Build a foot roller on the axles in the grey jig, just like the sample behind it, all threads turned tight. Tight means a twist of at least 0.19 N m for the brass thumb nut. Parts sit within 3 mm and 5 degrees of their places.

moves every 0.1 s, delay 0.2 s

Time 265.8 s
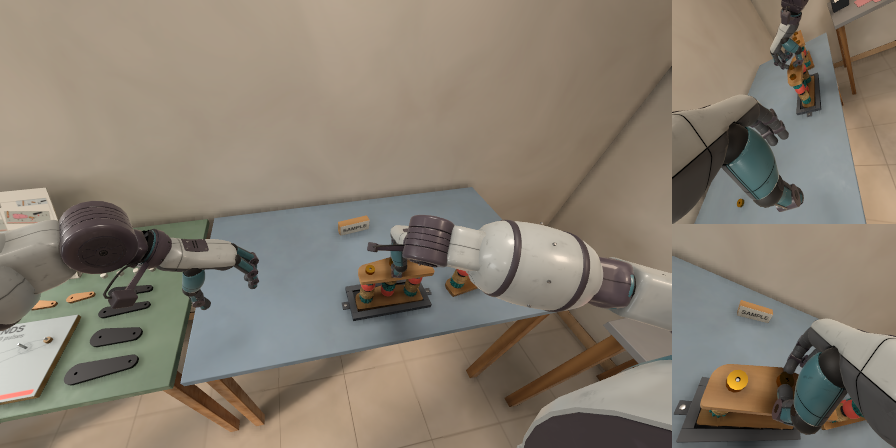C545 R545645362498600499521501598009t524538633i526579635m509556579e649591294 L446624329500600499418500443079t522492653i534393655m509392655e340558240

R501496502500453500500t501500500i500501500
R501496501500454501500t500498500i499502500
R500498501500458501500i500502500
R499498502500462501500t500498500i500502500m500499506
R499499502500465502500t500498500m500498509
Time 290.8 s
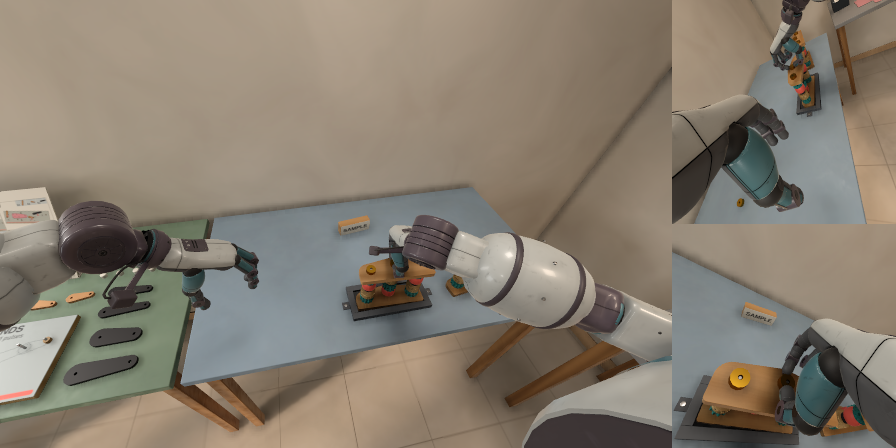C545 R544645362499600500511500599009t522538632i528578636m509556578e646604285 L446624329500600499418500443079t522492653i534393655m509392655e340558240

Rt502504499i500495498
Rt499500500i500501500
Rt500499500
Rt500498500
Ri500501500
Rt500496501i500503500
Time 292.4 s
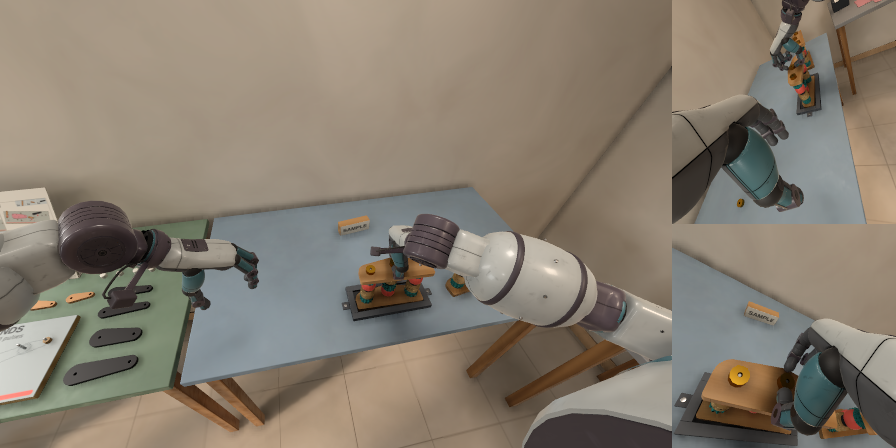C545 R545645362500600499501501600016t523534633i527584635m509555586e648601285 L446624329500600499418500443079t522492653i534393655m509392655e340558240

R500499501500458502500
R499499502500463502500
R499501501499465501500t500502500i500498500m500500501
R499502501499466501500t500504500i500495500
R499503501499466501500
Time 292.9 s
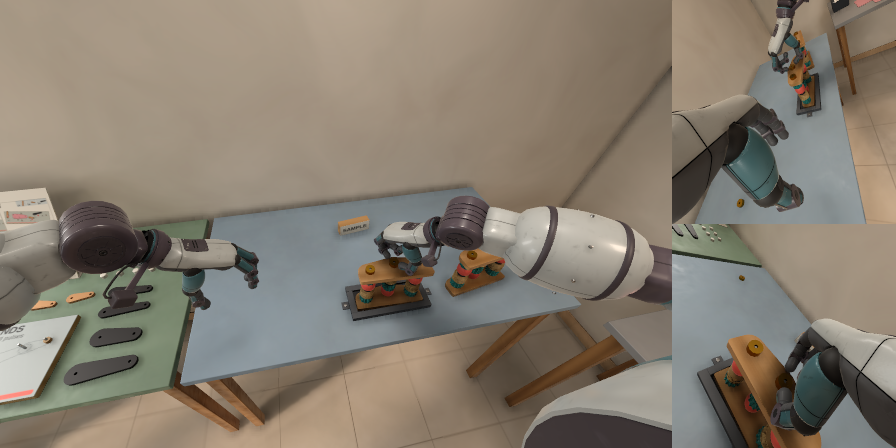C545 R544645362501600500431501572015t524533633i526584635m509554592e659578285 L446624329500600499418500443079t522492653i534393655m509392655e339558240

R499503501499471501500t500503500i500495500
R499502501499484501500i501495500
R499502500t500498500i500498500
Rt501506497i501493496m500500497
Rt501513494i502488493m500499496
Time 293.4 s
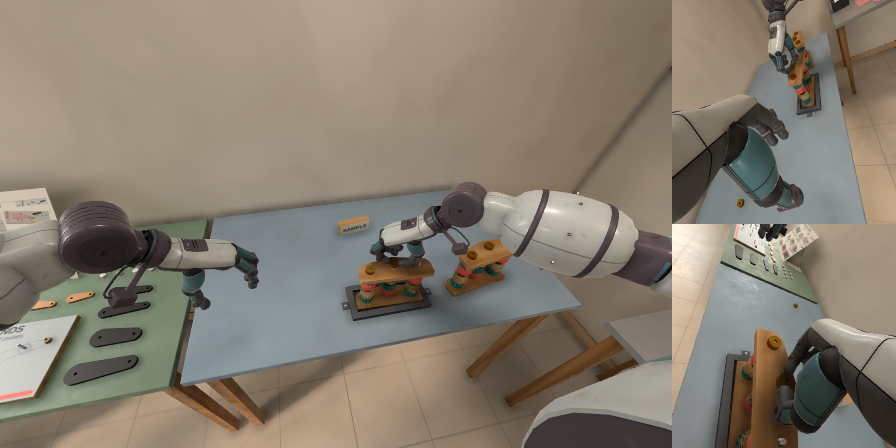C545 R544646363500600500404500529009t524537633i526578635m509554593e657578289 L446624329500600499418500443079t522492653i534393655m509392655e340558240

Rt502516493i503485492
Ri503486493m500500496
Rt502517493i503484492m500500496
R500501500500505500500m500500496
R501501499500518500500m500500496e506497491
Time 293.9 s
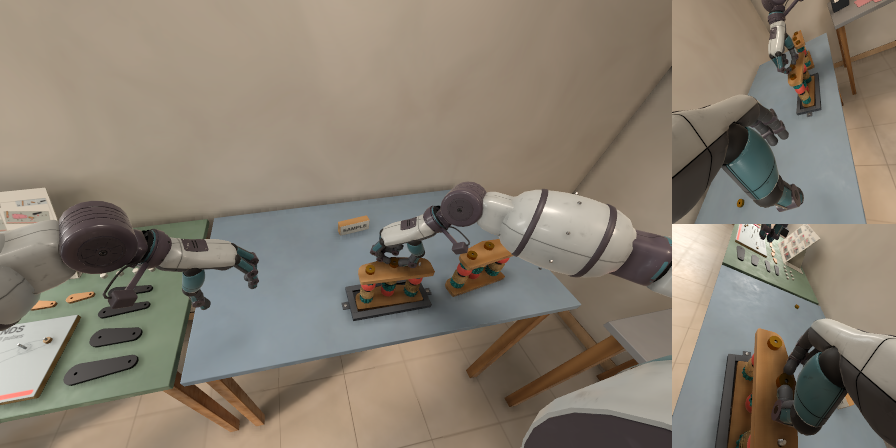C545 R544646363500600499404500528008t524537632i527577634m509554589e657579289 L446624329500600499418500443079t522492653i534393655m509392655e340558240

R501501499500529500500e507503485
R502502499501534500500m500500496
R502502499501535500500
R501502499501536500500t507516493m500501497
R501501500501532500500
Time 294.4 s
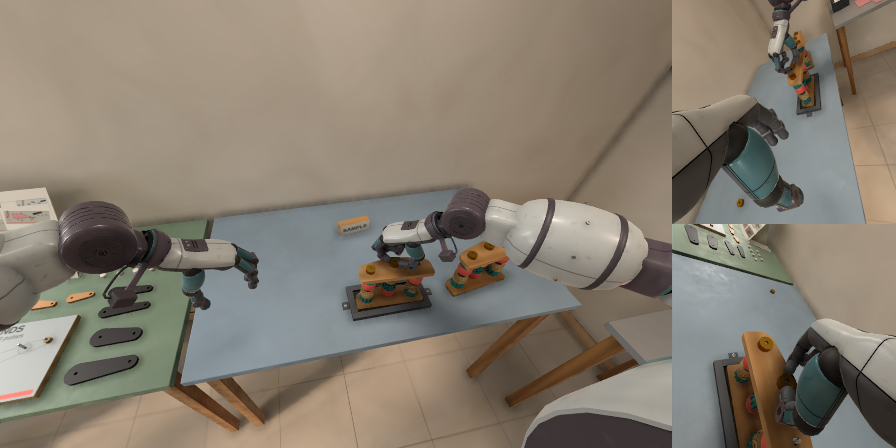C545 R544646363500600499420501560007t520538632i526577635m509554583e659579285 L446624329500600499418500443079t522492653i534393655m509392655e340558240

R501501500501520500500
Rt510516493m500501498
hold
hold
Rt507511496i502489495
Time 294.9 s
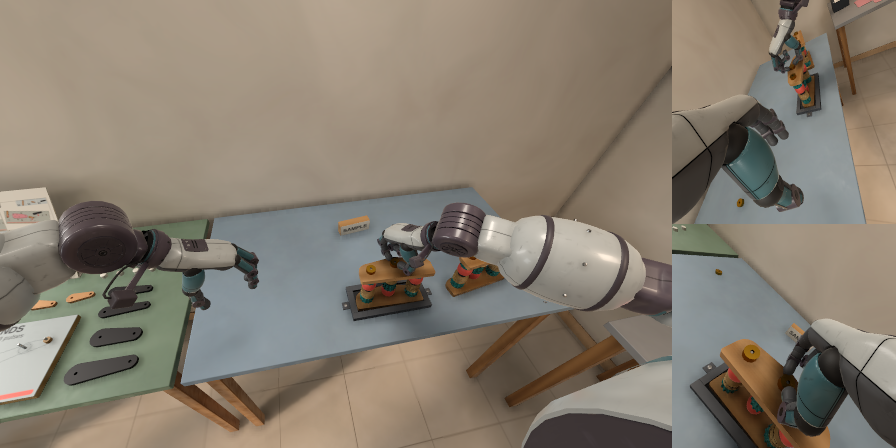C545 R544645362500600500451500587008t518538632i527577635m509555580e658585283 L446624329500600499418500443079t522492653i534393655m509392655e340558240

Rt501503499i500497499m500500501
Rt500499500i500501500
hold
Rt500498500i499501500
Rt500498500i500501500
Rt500495501i500504500
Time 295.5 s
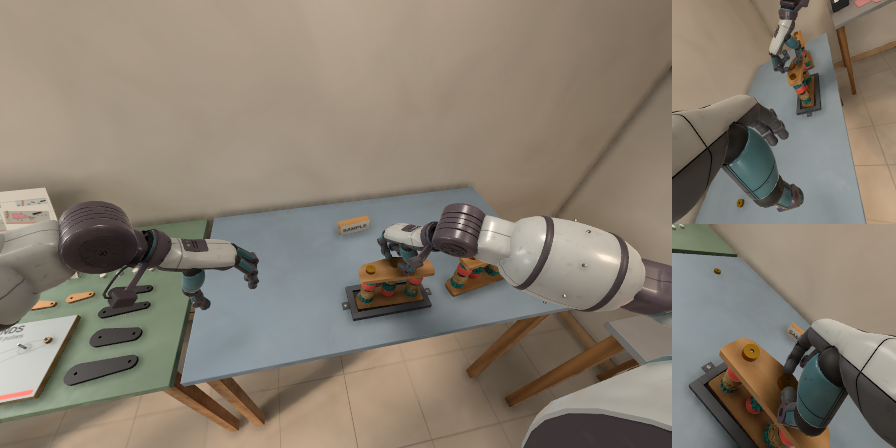C545 R544646362500600500451500587010t518537632i527579635m509556579e658585283 L446624329500600499418500443079t522492653i534393655m509392655e340558240

Rt502495501i499507500m500499505
R500500500t505497501m500498509
Rt505499501i499502500m500498509
Rt504500501m500500507
Rm500501505
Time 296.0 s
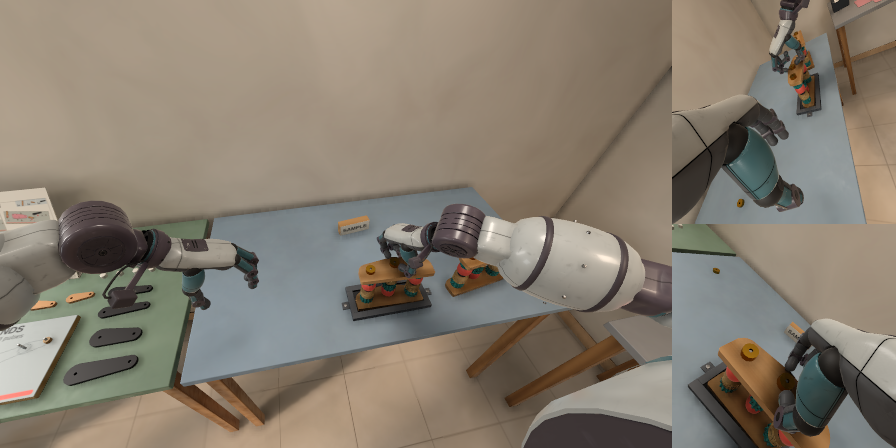C545 R544646362500600500452500588018t521532633i526586635m509554586e658586282 L446624329500600499418500443079t522492653i534393655m509392655e340558240

hold
Rt501500500m500500502
R499496500t501499500i500502500
R496483501
R488474504
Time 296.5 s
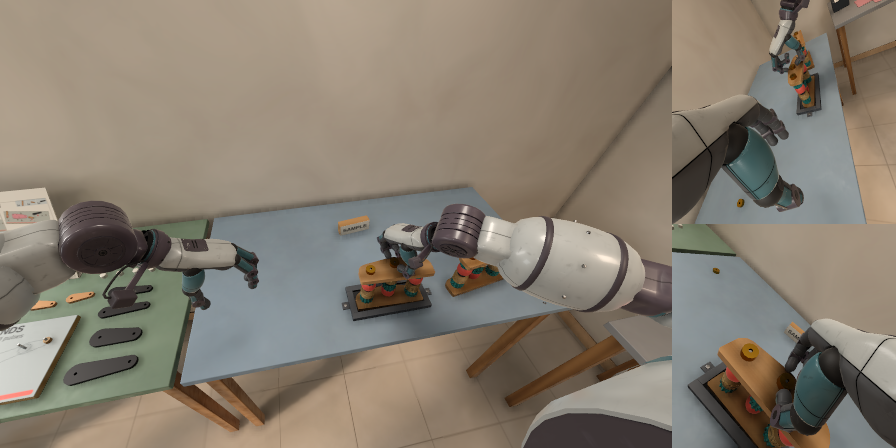C545 R544646362500600500452500588017t524532633i526585635m509554592e658586282 L446624329500600499418500443079t522492653i534393655m509392655e340558240

R469479510t500499500
R450490515499499500500
R438496519499498500500
R434498521500498500500
R432499521501498500500
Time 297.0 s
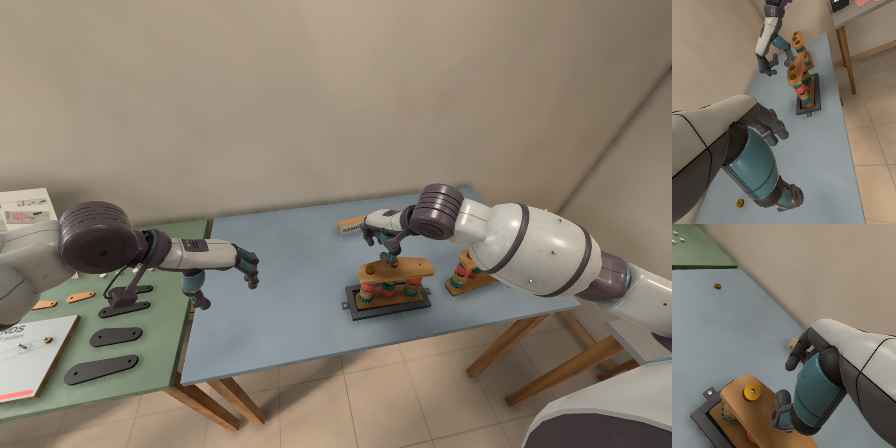C545 R529637367499600499451500587020t524530633i526586635m509554592e647596292 L446624329500600499418500443079t522492653i534393655m509392655e339558240

R432498520501498500500
R433498519
R433499520501498500500
R433499520
R433498521501499500500
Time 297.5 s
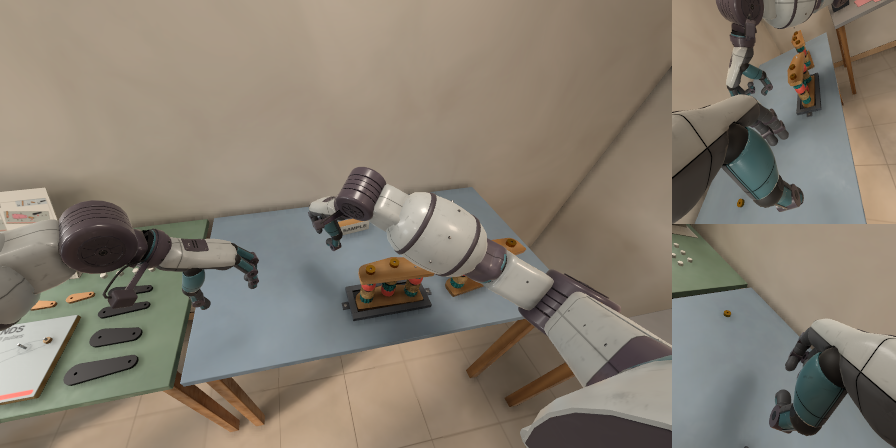C545 R493636379500600499448501586020t524530633i526587635m509554592e612615313 L446624329500600499418500443079t522492653i534393655m509392655e340558240

R434499521501499500500e437499525
R434499520501498500500
R434499520501498501500
R434502521501498501500
R436511520
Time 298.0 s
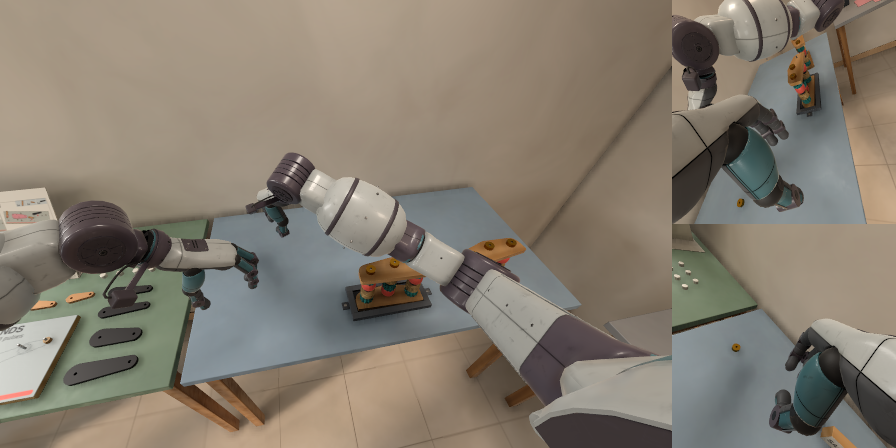C545 R457635390501600499445501584020t524530633i526587635m509554592e577616327 L446624329500600499418500443079t522492653i534393655m509392655e340558240

R441524518501499501500
R453543515e460502496
R466557512501499501500
R476563509
R481561507
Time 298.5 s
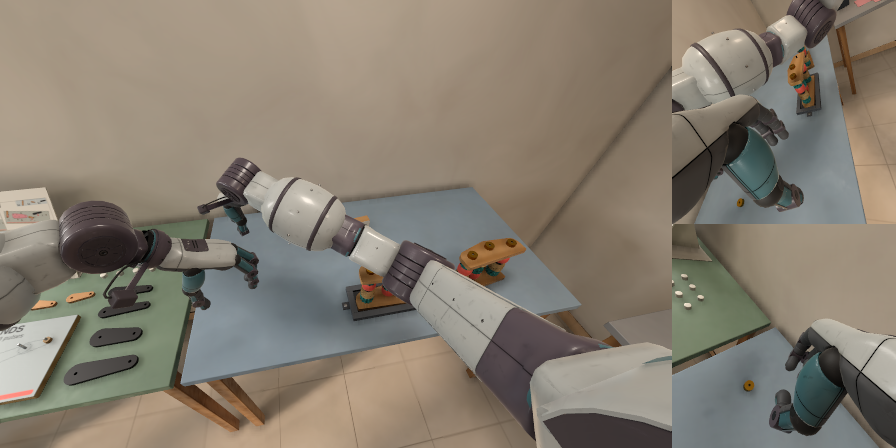C545 R427648399501600498443502582020t524530633i526587635m509554592e546613331 L446624329500600499418500443079t522492653i534393655m509392655e340558240

R487551505
R492535503
R497518502
R501507501501500501500
hold
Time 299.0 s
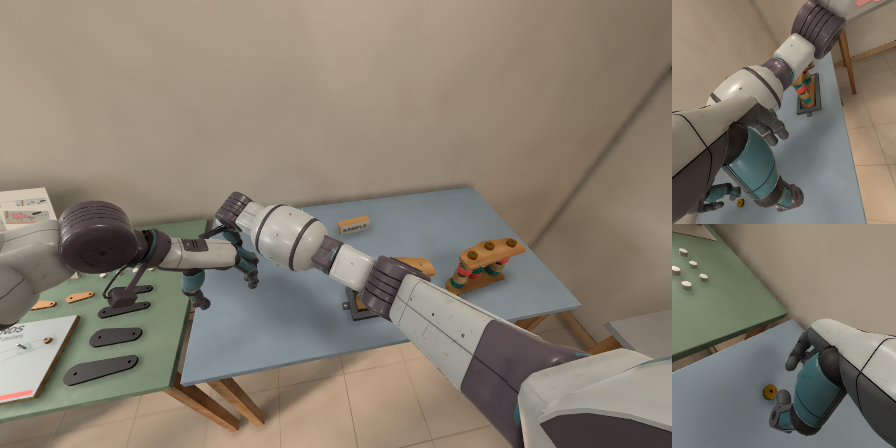C545 R418672402501600499443501582020t524530633i526587635m509554592e534618326 L446624329500600499418500443079t522492653i534393655m509392655e340558240

hold
hold
R500516501
R500531501e497504495
R500536500
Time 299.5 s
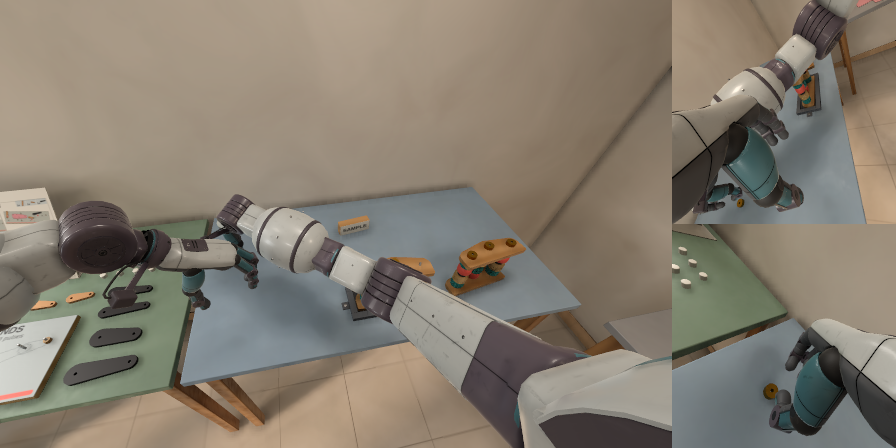C545 R418673402500600500443500582020t524530633i526587635m509554592e534619325 L446624329500600499418500443079t522492653i534393655m509392655e340558240

R500527501t500502500i500498500
R500515500t500505500i500495500
R500505499t500509500i501491500
R500502499t500502500i500499500
Rt500503498i500497498m500500499
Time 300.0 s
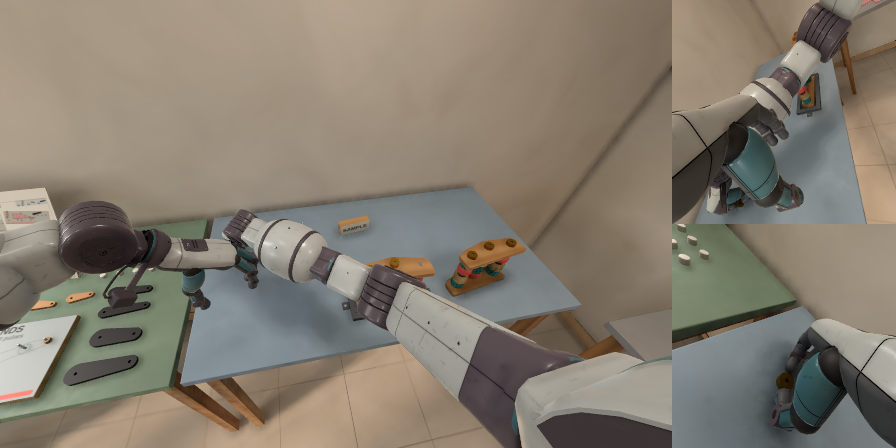C545 R418686403500600499443500582015t524533633i526583635m509554592e532621323 L446624329500600499418500443079t522492653i534393655m509392655e340558240

Rt501508496i501493496m500500496
Rt502515493i503486494
Rt502514494m500500496
Rt502514494i503485494m500500496
Ri502485494m500500496
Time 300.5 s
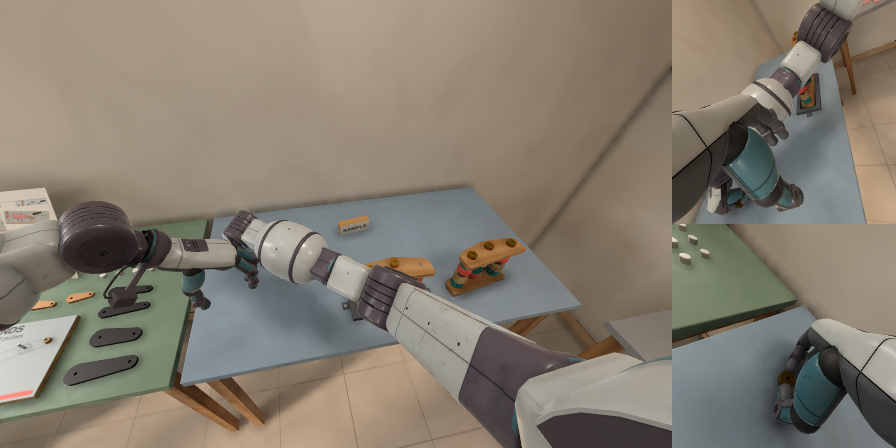C545 R418687402500600500443500582008t524539632i527579633m509554589e532621322 L446624329500600499418500443079t522492653i534393655m509392655e340558240

Rt502515494i502484494m500500496
Rm500500496
hold
Rm500500496
R501499500
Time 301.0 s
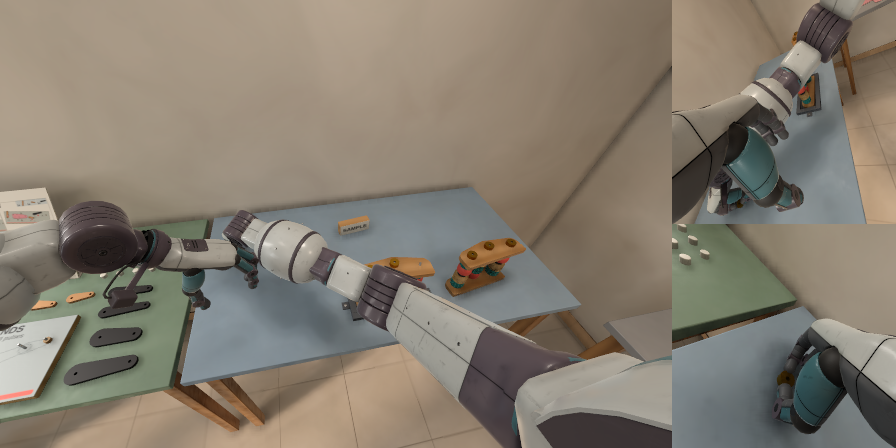C545 R418686402500600500443500582007t525539633i527579635m509554583e532621322 L446624329500600499418500443079t522492653i534393655m509392655e340558240

R502487500
R505473499500498500500m500502499
R518459495500493500500
R535455490500488500500t501514494i502486493m500501499e550495514
R546453488499486500500e560492515
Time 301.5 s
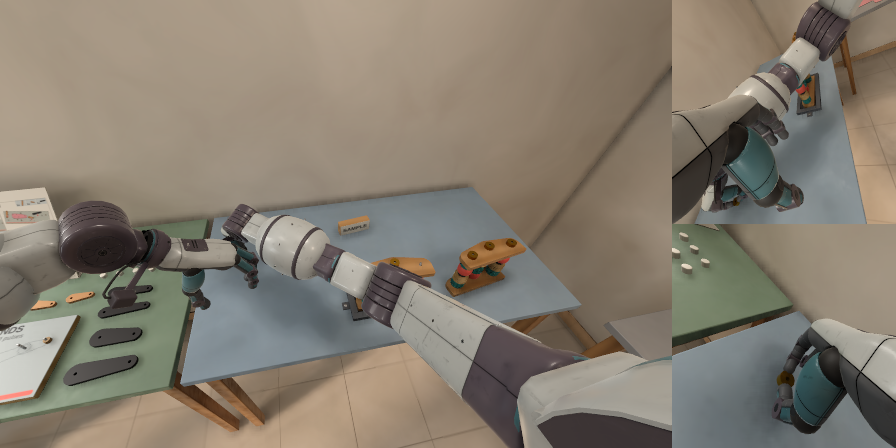C545 R420679402500600500441500581008t525539633i527579635m509555579e535620323 L446624329500600499418500443079t522492653i534393655m509392655e340558240

R550453488499484500500e560488513
R550454488499483500500t502513494e558485511
R550455487498483500500
R552459485498483500500
R556464485498481500500
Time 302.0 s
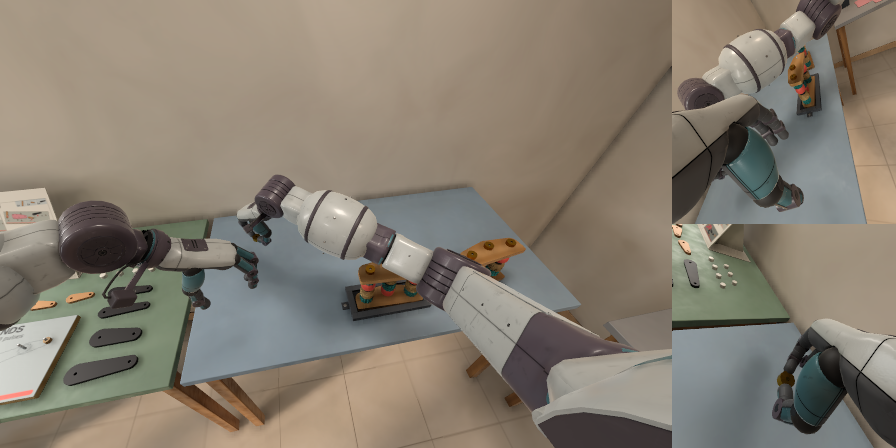C545 R444654395500600501421499561008t524539633i526579635m509556578e564616329 L446624329500600499418500443079t522492653i534393655m509392655e339558240

R561472484498480499500
R563479484498479499500
R565489483498479500500
R566495482498478500500
R567499482498478499500
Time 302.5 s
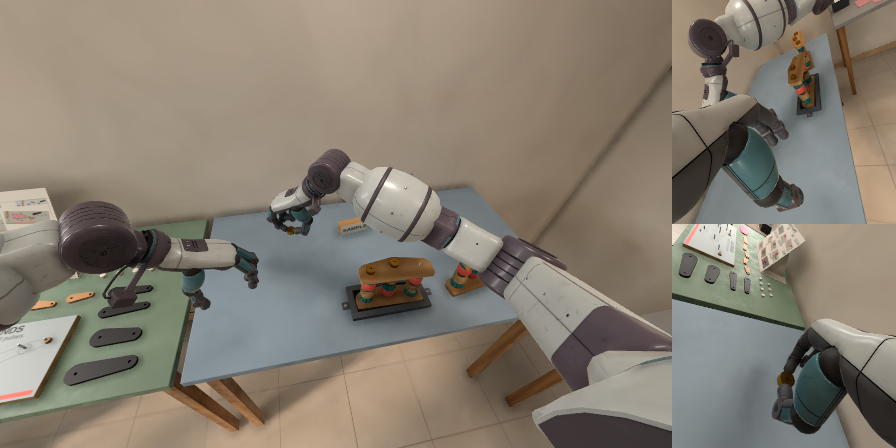C545 R475639386500600501405500530008t524539633i526579635m509556578e595607329 L446624329501600499418500443079t522492653i534393655m509392655e339558240

R567499482498478499500
R566500482498478500500
R566501482498478500500
R567501482499478499500
R567500482499478499500e538477480
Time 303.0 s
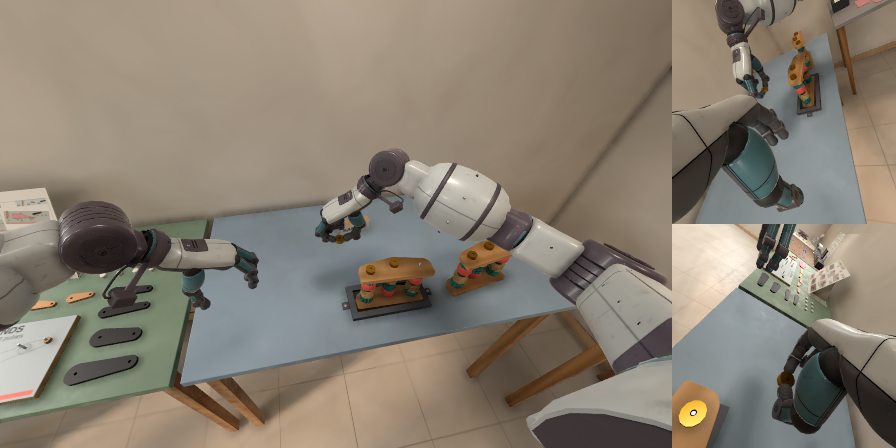C545 R510638376500600501400500490008t524539633i526579635m509556578e622599318 L446624329501600499418500443079t522492653i534393655m509392655e340558240

R567500482498478499500e535476480
R566501482498478499500e531477480
R563500483499479499500
R558502485499481499500
R542508490499487499500
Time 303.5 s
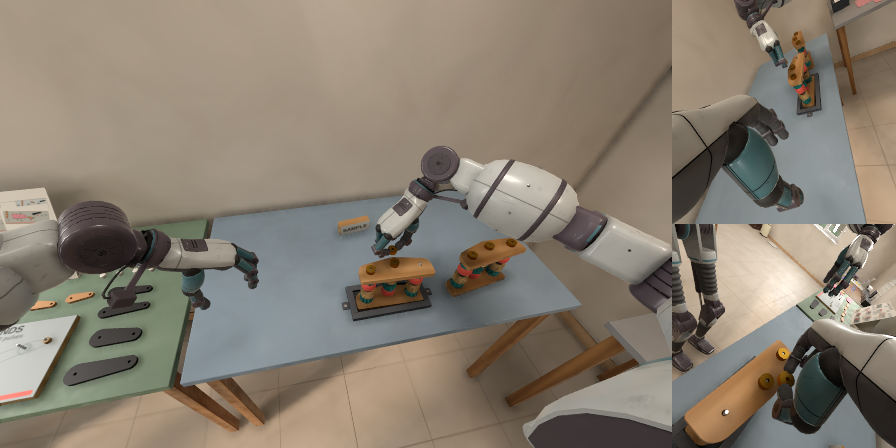C545 R545638366500600501412500452008t524539633i526579635m509556578e643587305 L446623329500600499418500443079t522492653i534393655m509392655e339558240

R524514494498492499500
R510512497
hold
hold
hold
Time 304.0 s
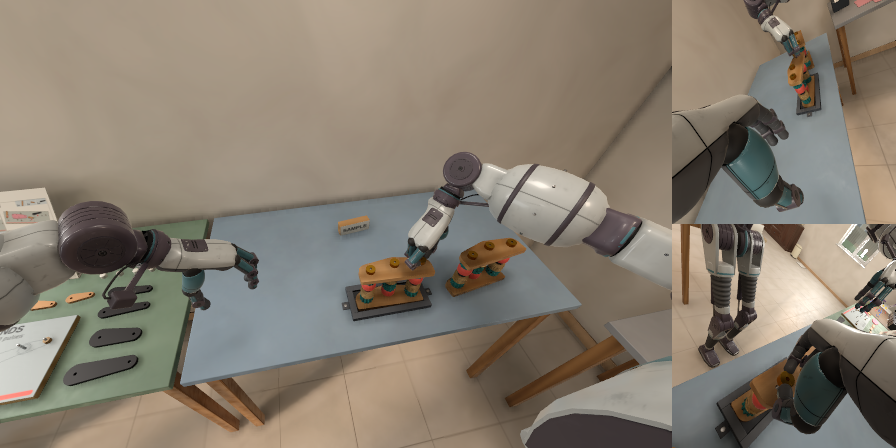C545 R560642361500600499422500438008t524539633i526579635m509556578e650582299 L446624329500600499418500443079t522492653i534393655m509392655e340558240

R501502500
R501505501
R501506501
R500506501
R500506500
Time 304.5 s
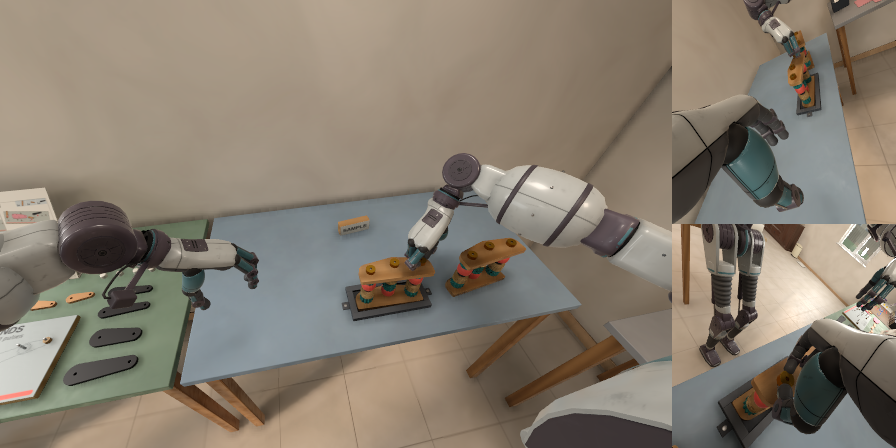C545 R561643362500600499422500438008t524539633i526579635m509556578e650582299 L446624329500600499418500443079t522492653i534393655m509392655e340558240

R500505500
R500504500
hold
hold
R501501500501524499500t502511496i502489495
R501502500501547499500t501509497i501491496
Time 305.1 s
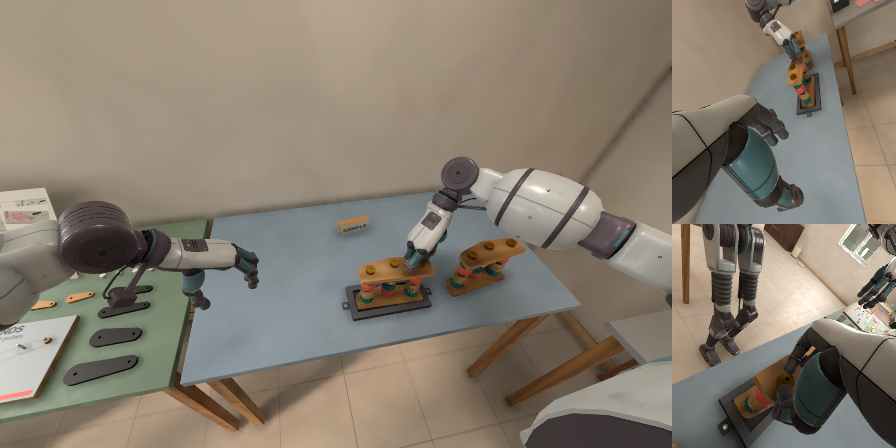C545 R561645362500600499422500438008t524538633i527578634m509556578e649583299 L446624329500600499418500443079t522492653i534393655m509392655e340558240

R503501499501553500500t501507498i501493497e535459464
R503501498501549501500t501507498i501494498
R502501499501543501500t501506498i501494498
R501501499501535501500
R501501499501530501500i501495498
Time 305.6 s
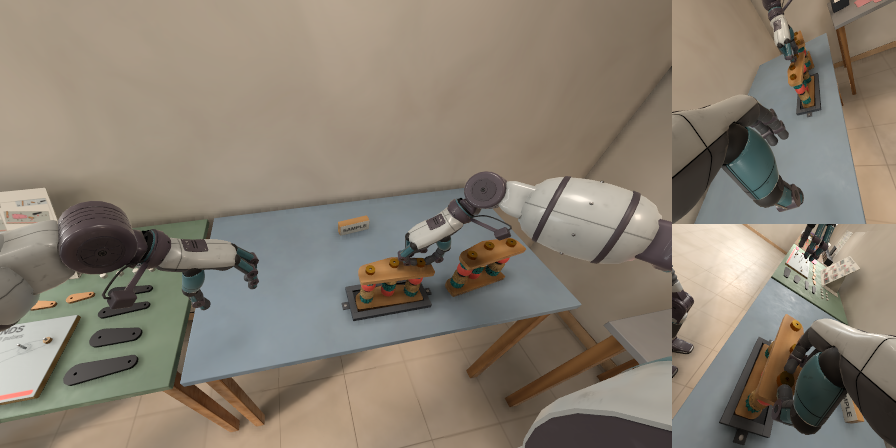C545 R561645362501600499400501502009t524538633i526578634m509556578e661569286 L446624329500600499418500443079t522492653i534393655m509392655e339558240

R501501498501529501500t502505498
R501501498501529501500
R500501498501528500500
R500501497500527500500t501506498i501494498e502499494
R500501497500527500500
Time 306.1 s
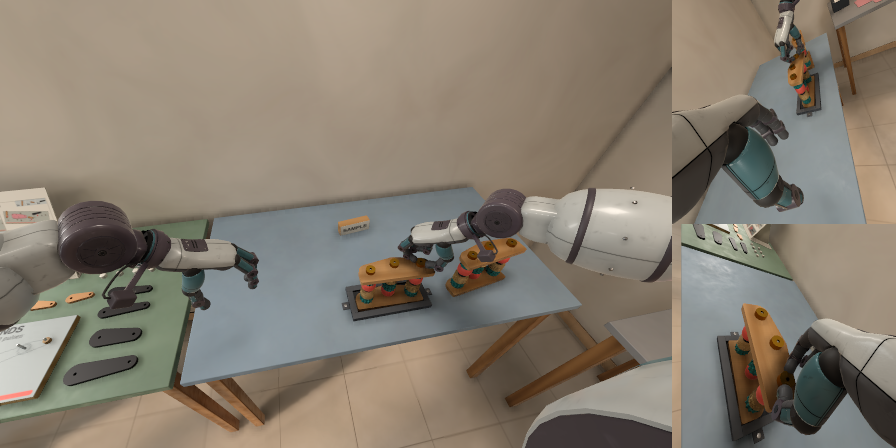C545 R562645362500600499418501557009t524538633i527578634m509556578e667557279 L446624329500600499418500443079t522492653i534393655m509392655e340558240

R500501498501529500500t501508498i501493498e500513495
R500501498501534500500
R500501497501538500500
R499501498501540499500
R499501498500543499500t502505498
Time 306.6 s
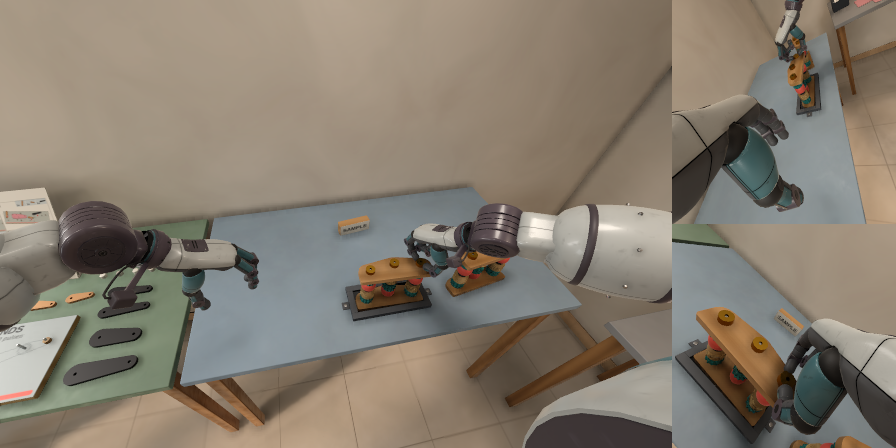C545 R562645361499600499459501591009t524538633i527579634m509556578e667561277 L446624329500600499418500443079t522492653i534393655m509392655e340558240

R499501497500546499500
R498501498500533499500i501494498
R498501499500514498500t501505499
R499501499500503498500
hold
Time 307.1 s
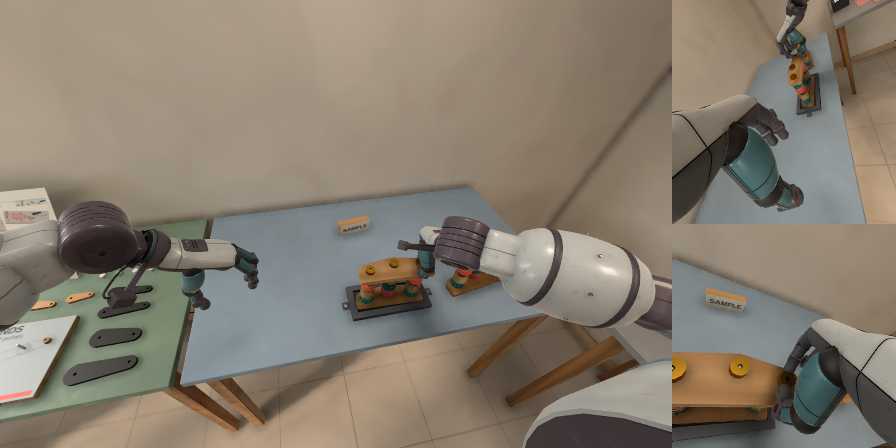C545 R562645360498600500529501596009t525538633i526579634m509556578e657589279 L446624329500600499418500443079t522492653i534393655m509392655e340558240

Rt501504499i501495498
R500499500t500501499i500498499
R500497501500499500500t500499500i499500500
R499496502500484500500i500501500
R499496502500465500500t500499500
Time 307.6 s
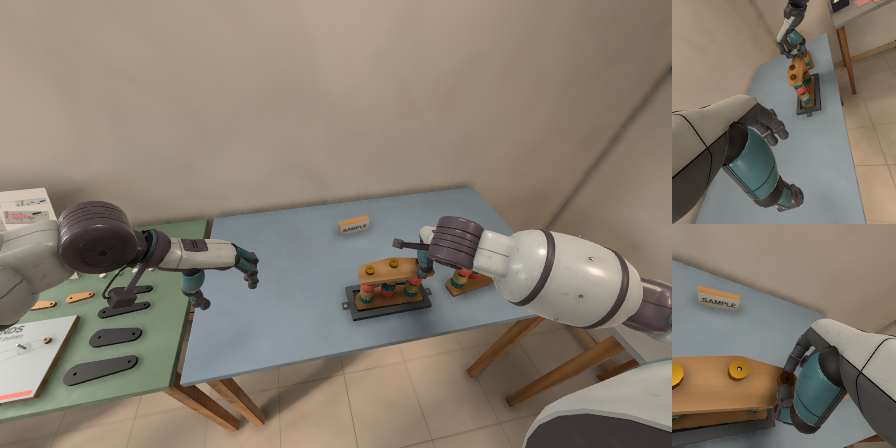C545 R562645361500600500532500595009t525538633i527579635m509556578e656591280 L446623329500600499418500443079t522492653i534393655m509392655e339558240

R501496501500456500500i500501500
R501497501500457501500t500498500i500503500
R500497502500460502500i500502500
R500498502499463502500t500498500m500499504
R500499502500467501500i500501500m500498508
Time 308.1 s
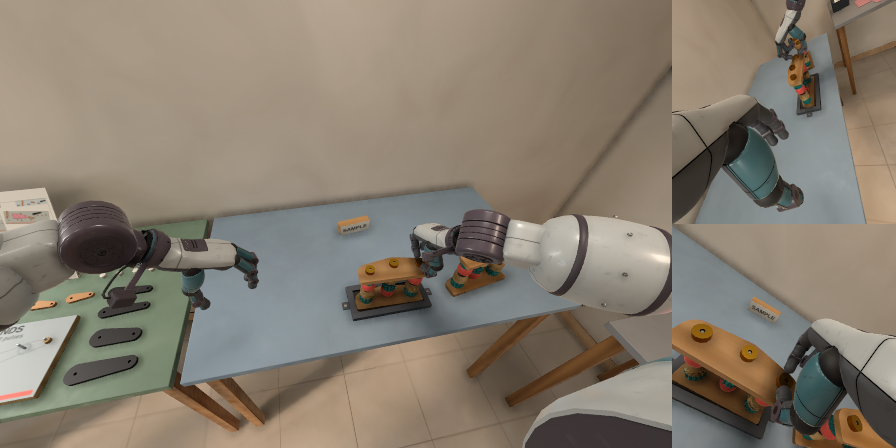C545 R562644361501600500476501597012t524536633i526581635m509556578e665568277 L446623329500600499418500443079t522492653i534393655m509392655e339558240

R500500501500470501500t500499500m500498509
R500500501500472501500m500499509e499494504
R500499501499472501500i499501501m500501506
R500499502499471501500m500501504
R499501501499471501500m500501502
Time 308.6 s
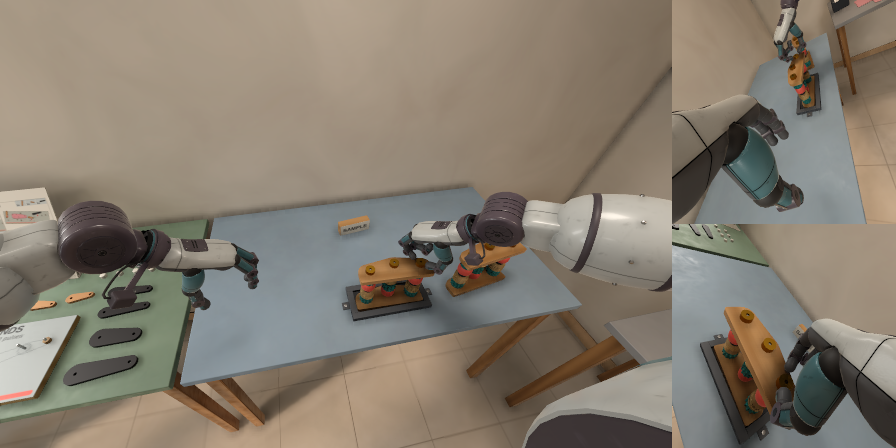C545 R562644361501600500425501567014t524534633i526583635m509553588e668557278 L446624329500600499418500443079t522492653i534393655m509392655e340558240

R498500501500471501500m500500502
R499499500500468500500
R499501500499462500500
R498502500499456500500t500501500i500498500
R498503500499450500500t500505500i501495500
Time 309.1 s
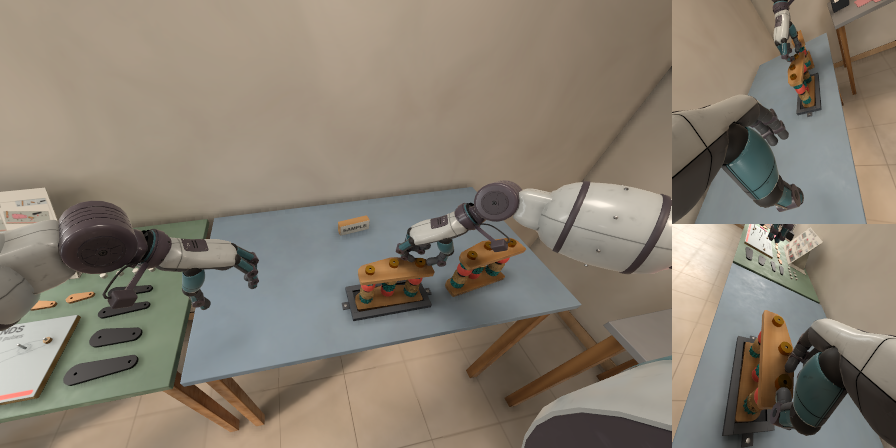C545 R561643362500600500402500518015t524533633i525584636m509554593e664566282 L446624329500600499418500443079t522492653i534393655m509392655e340558240

R498504500499446499500t500503499i501496499m500500499e462539539
R498503500499461499500t500499500i500499500m499500500
R498501500499485498500t500499499i500498499
R500502499499516498500t500506497i501492497m500500498
R502501500499541499500t501511496i502488495m501499496
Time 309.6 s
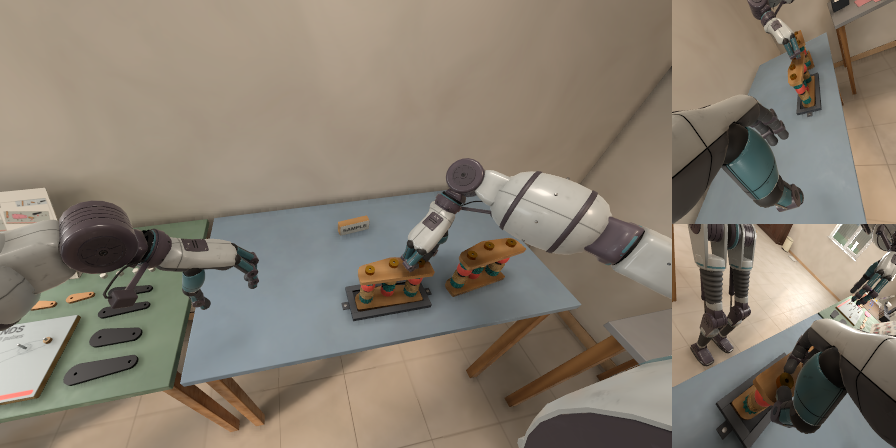C545 R560645362499600501420499440011t524535633i526580635m509554593e650585296 L446624329500600499418500443079t522492653i534393655m509392655e340558240

R504500500500551500500t501511496
R503499499501550501500t502511497i502490496m500500496
R502499500501545501500m500500496
R501499500501537501500t502509497i501491496m500500496
R501500499501532501500t502507497i501493497m500500496
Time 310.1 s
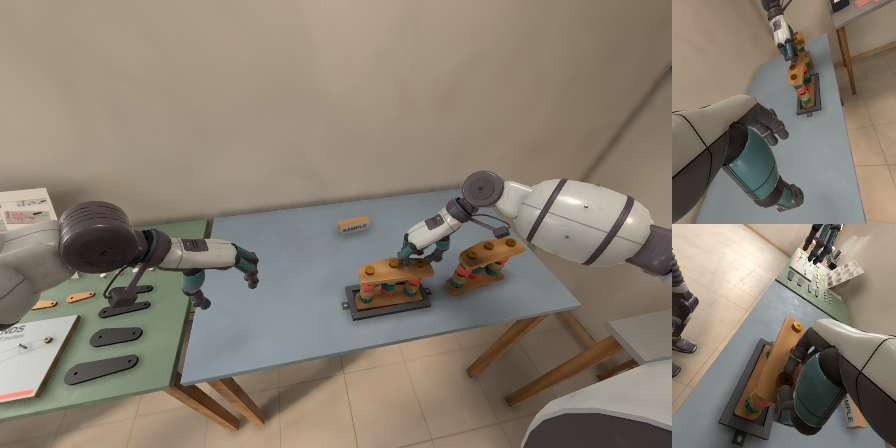C545 R561646362501600499400501499008t523537632i526577634m509553589e660574286 L446624329500600499418500443079t522492653i534393655m509392655e339559240

R501500498501530501500t502505498i501494498m500500496
R500500498501529501500t502504499i501496499m500500496
R500500498501529501500t502503499m500500497e505490492
R500500498501529500500t502502499i500497499m500501497e503503491
R500500498501529500500i500498499m500502499
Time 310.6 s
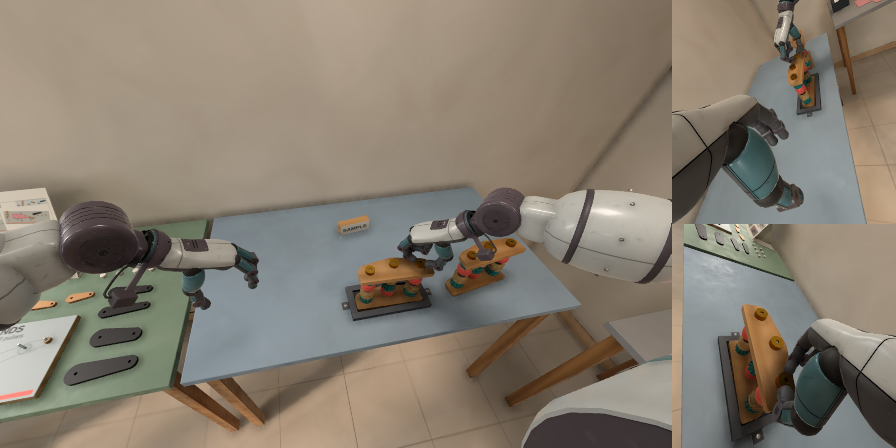C545 R562645362501600499417501556008t523537633i527577635m509554582e667560279 L446624329500600499418500443079t522492653i534393655m509392655e340558240

R500500499501531500500t502501500
R499501498501536500500m500500502
R499500498501540500500t501502500i500496499
R500500498501543499500t501503499m500500501
R500500498500546499500i501495498m500501499
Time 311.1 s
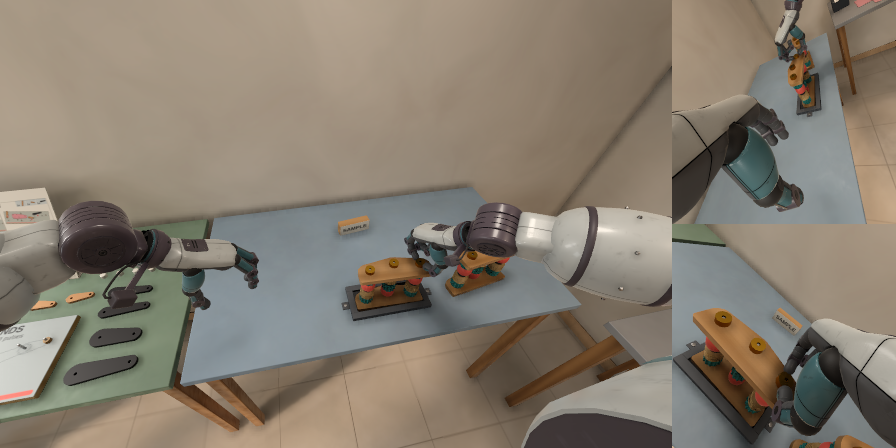C545 R562645362499600499461501592010t524536633i526578635m509555580e667566275 L446624329500600499418500443079t522492653i534393655m509392655e339558240

R500500499501544499500t501502499i501497499
R500499499501527498500t500501500i500499500m500499500
R499498499500505498500t500499500i500501500m500499501
R500497500500479498500
R501497501500460499500t500499500i500501500
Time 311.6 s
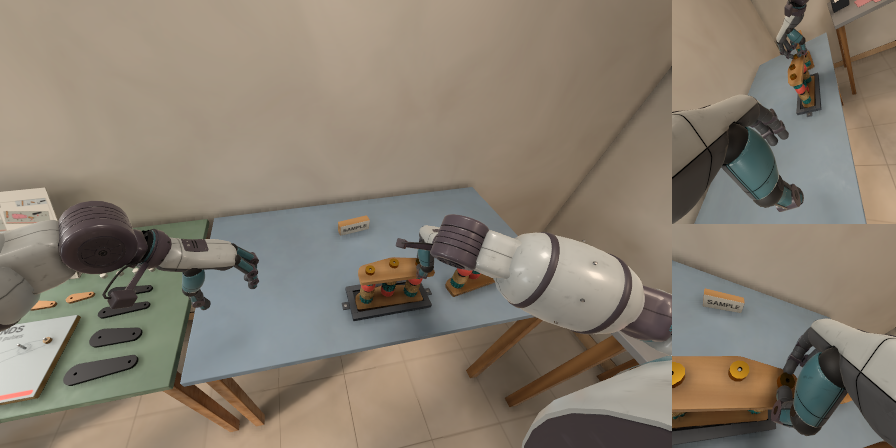C545 R562645361498600500530501595010t524536633i527578635m509555580e655596276 L446624329500600499418500443079t522492653i534393655m509392655e340558240

R501496501500455500500t500498500i500501500
R499497501500458501500t500496500i499503500
R499498501500461502500t500498500i499503499
R499498501500464502500
R500498502500468502500i500502500m500500504
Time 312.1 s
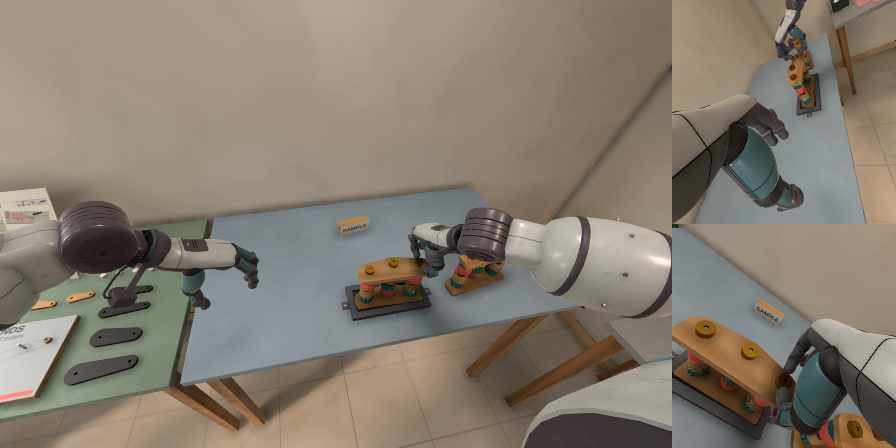C545 R562644362502600500471501596014t524533633i526580636m509555581e665571275 L446624329500600499418500443079t522492653i534393655m509392655e339558240

R500500502499471502500t500501500m500500507
R500500502499471501500m500500508
R499500501500471501500m500500507e496505507
R499500501500471501500
R499499501499470501500m500500503
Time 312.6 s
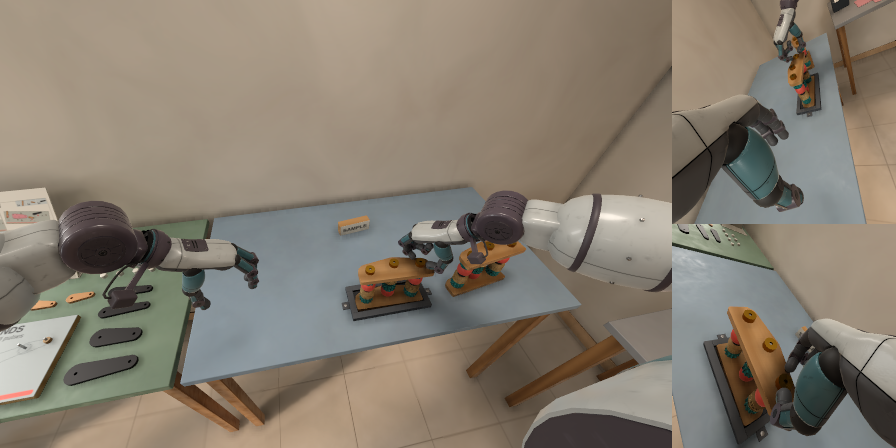C545 R562644362501600500422501563016t524533633i526583635m509554588e667560277 L446624329500600499418500443079t522492653i534393655m509392655e340558240

R499500500499469500500
R499500500499464500500
R499501500499457500500
R498502500499450500500t500503500i500496500
R497504500499445499500t500505500i500495500
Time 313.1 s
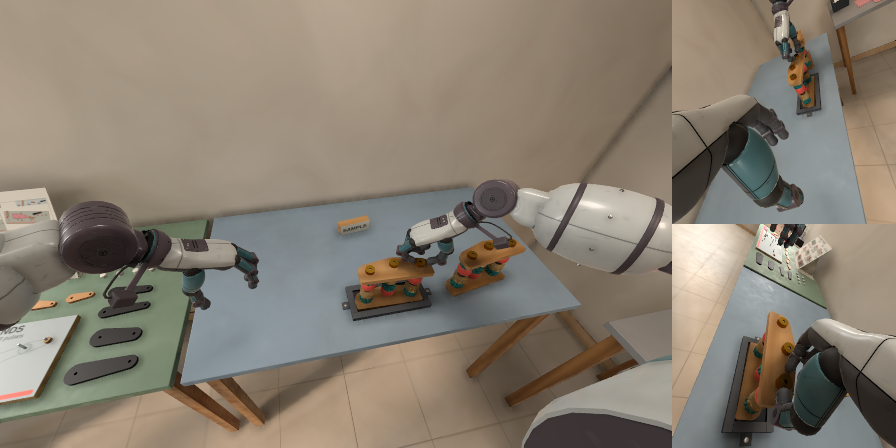C545 R561644362500600500400500509016t524533633i526583635m509554593e663572282 L446624329500600499418500443079t522492653i534393655m509392655e340558240

R497504500499455499500
R498502501499477499500t500501500i500499500
R500501500499507498500t500502498i500497498m500500499
R501501499499535498500t501508496i502491495m500500496
R503500499500550499500t501512495i502488494e535466466
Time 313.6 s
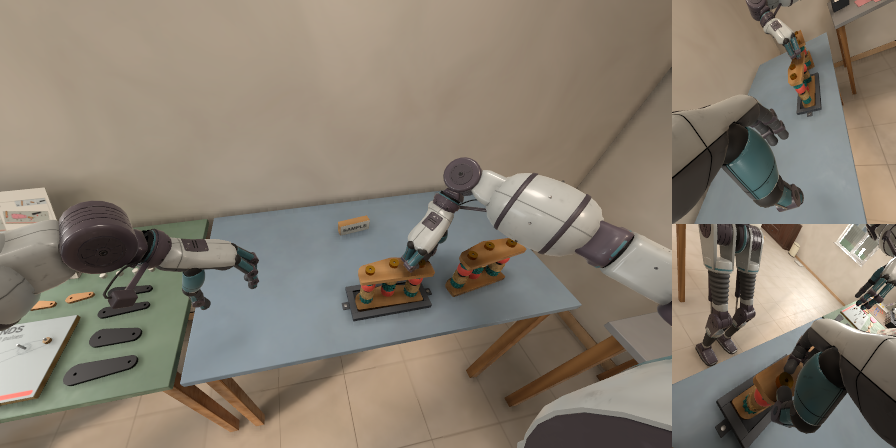C545 R561645362499600500422499438010t524536633i526579635m509554593e648589296 L446624329500600499418500443079t522492653i534393655m509392655e340558240

R503500499500552500500m500500496
R502499500501549501500i502489497m500500496
R501499500501541502500t503510497i502490497m500500496
R501500499501534501500t503509497i502491497m500500496
R501500499501531501500t503507497i501493497m500500496
